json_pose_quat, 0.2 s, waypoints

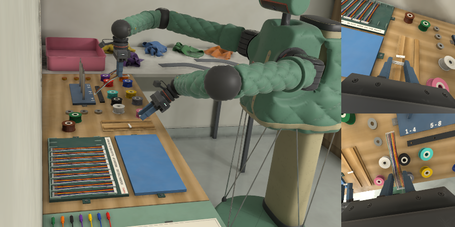R 746 -232 950, -1 0 -100, 3 -100 0, 25. L 688 39 848, 77 1 -64, 1 -100 0, 32. Base. Camera 1077 1687 1545, -28 -89 -37, -96 26 9
{"right": {"position": [0.746, -0.232, 0.950], "rotation": [0.001, 1.000, 0.014, -0.003], "gripper": 0.025}, "left": {"position": [0.688, 0.039, 0.848], "rotation": [0.003, -0.906, -0.003, -0.422], "gripper": 0.032}, "base": [0.000, 0.000, 0.000]}

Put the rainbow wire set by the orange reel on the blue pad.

{"right": {"position": [0.754, -0.162, 0.949], "rotation": [0.000, 1.000, 0.010, 0.001], "gripper": 0.001}, "left": {"position": [0.687, 0.058, 0.864], "rotation": [0.004, -0.907, -0.003, -0.422], "gripper": 0.000}}
